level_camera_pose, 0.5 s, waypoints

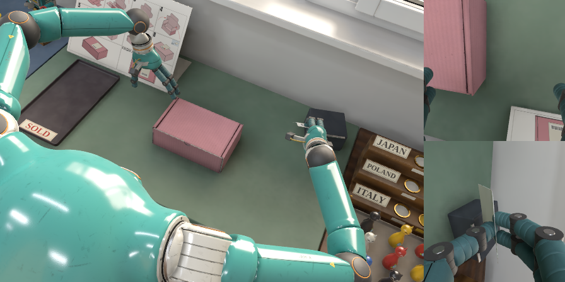R 402 943 854, 15 47 87, 9 -88 46, 0, tips 0 -6 145, 12 6 147, -12 7 146. L -68 966 992, 23 97 -7, -87 24 43, 126, tips 0 75 145, 12 -74 147, -12 -74 146. Base. Camera 1861, 9 77 63, 99 -11 0
R601736463515547587509412546000t500500500i500500500m500500500 L483741498523597493413524543126t500500500i500500500m500500500 B500500500

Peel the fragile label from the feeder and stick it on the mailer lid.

R570731463523545586513411543000t500513493i500486493m500489495 L483742498523597493413524543126t500501500
